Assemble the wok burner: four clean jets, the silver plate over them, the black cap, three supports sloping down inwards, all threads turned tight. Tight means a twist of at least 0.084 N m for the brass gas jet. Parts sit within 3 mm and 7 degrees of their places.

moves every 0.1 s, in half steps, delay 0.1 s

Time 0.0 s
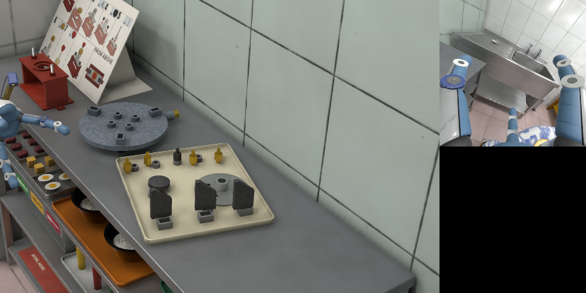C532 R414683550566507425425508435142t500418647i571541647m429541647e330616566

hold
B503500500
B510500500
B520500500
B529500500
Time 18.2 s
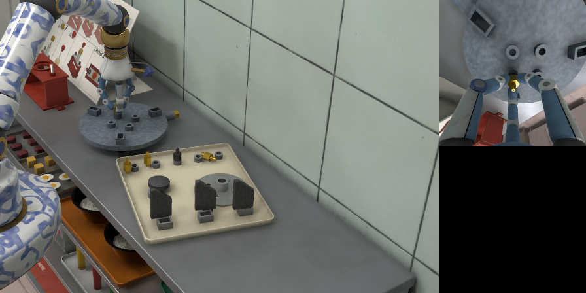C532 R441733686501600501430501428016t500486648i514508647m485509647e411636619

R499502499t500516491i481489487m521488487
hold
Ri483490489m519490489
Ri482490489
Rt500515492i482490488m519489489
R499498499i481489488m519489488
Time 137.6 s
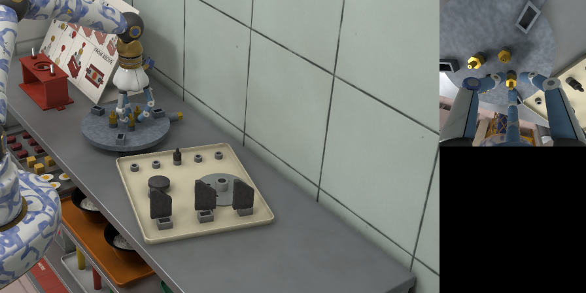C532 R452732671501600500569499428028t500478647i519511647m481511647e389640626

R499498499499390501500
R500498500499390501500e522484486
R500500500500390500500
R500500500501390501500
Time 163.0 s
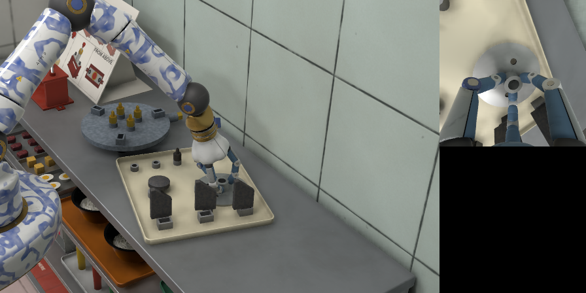C532 R511745614530595510573484434026t500479646i518511647m483510646e427636609

R487450513500496500500t500518492i479486488m520488488
R469434532499490501500t500520490i477485486m523486486
R444426555497482500500t500523489i475483484m525485484
R423434576497472503500t500523488i475483483m526485483e424464507
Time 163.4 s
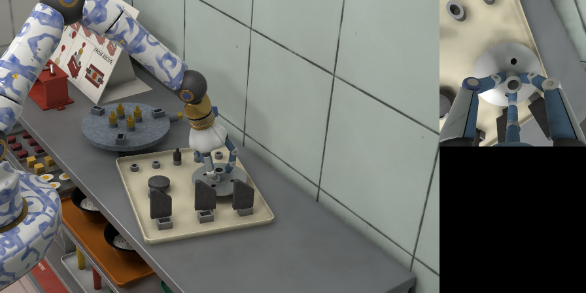C532 R508736617529595510575484436025t500479647i517511646m483510646e422631609

R412446588496466504500e427472507
R411456592494464506500
R408464592496462504500
R407468593499462504500
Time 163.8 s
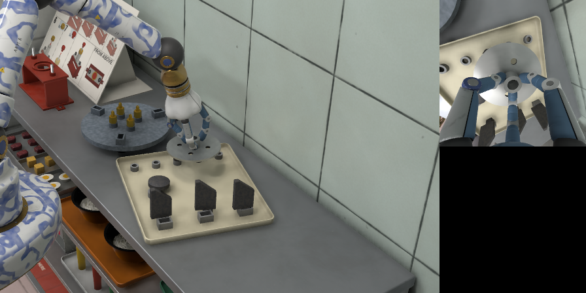C532 R491725634524596513588484455025t500479647i517511646m483510646e407625609

R405472595499462504500
R407474593499462504500
R408478592499462504500e459500505
R407482591500464503500
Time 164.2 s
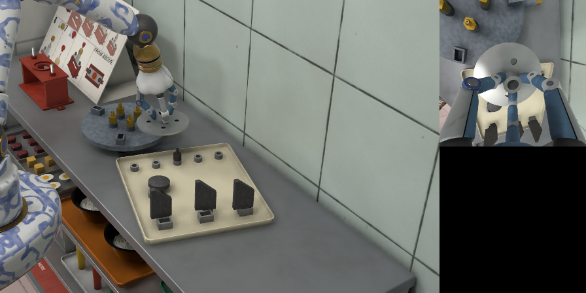C532 R471719654518597517597485481025t500479647i517511646m483510646e396621608

R409490588500464503500m524484483
R418496582503466503500
R439506560503472503500
R462512536501482501500
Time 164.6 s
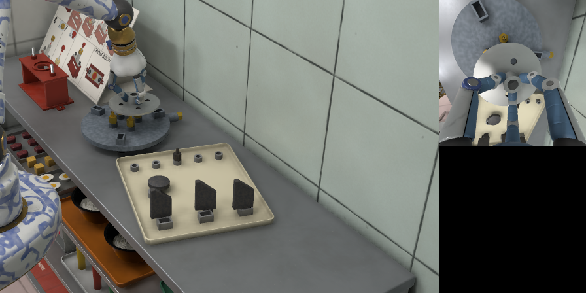C532 R452717673511597521599487507025t500478647i517511646m483509646e389623610

R483510517501490501500i476483484
hold
hold
R500496497
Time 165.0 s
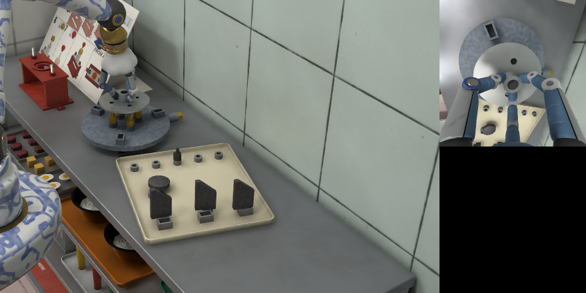C532 R447720678509597522598487516025t500478647i517510646m483509646e389624612

hold
hold
R500502497
R500508497503500500500
R501512499
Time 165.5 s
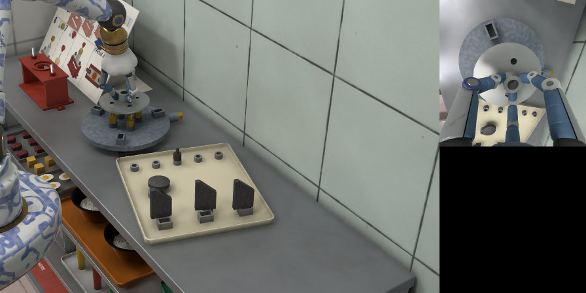C532 R446721678509597522598488516025t500478647i517510646m483509646e389624612

R503512497503500500500
R500514497
R500514497
R499512499i477482484m524484484
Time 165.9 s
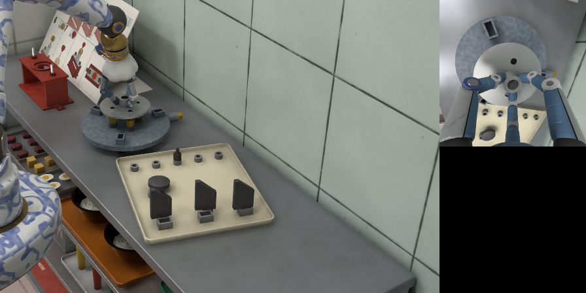C532 R447724678508597524598487516025t500478647i517510646m483509646e390625613

R501510499
R501508499
R501508499
R499506499
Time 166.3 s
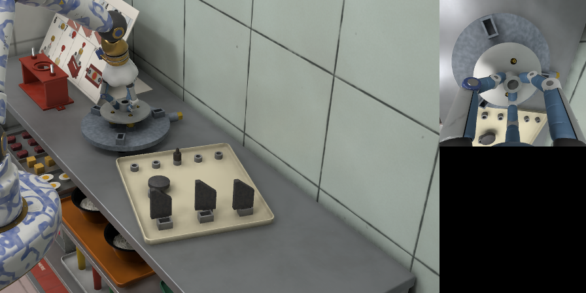C532 R447728678508597524598487516025t500478647i517510646m483509646e391626614

R499502499
hold
R499498499
hold
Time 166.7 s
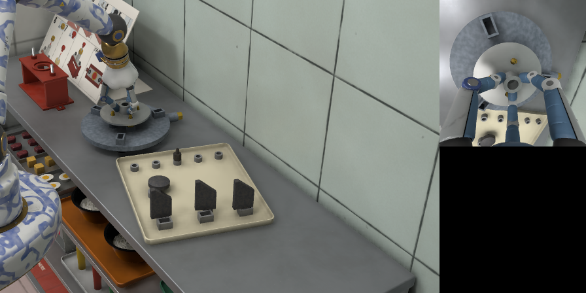C532 R447729678508597524598487516025t500478647i517510646m483509646e391626614

hold
R500498500t500518492i482486489m518487489
Rt500506498i494495497m507495497
Rt500499500i501500500m499500500
Rt500499500i501501500m499501500
Rt500499500i501501500m499501500
Rt500499499i501501499m499501499
Rt500495499i505502499m495503499
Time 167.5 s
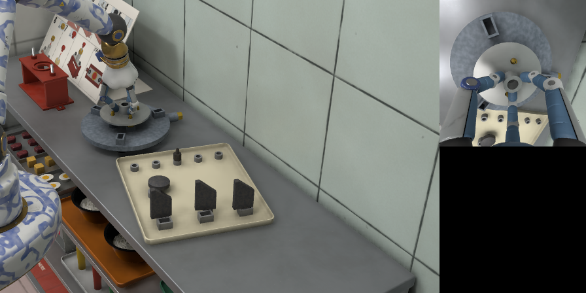C532 R447728678508597524598487516031t500475647i520512647m481511647e391626614

Rt500494499i506503500m494503500
Rt500496500
Rt500499500m496502501
R500488500i501500500m495502501
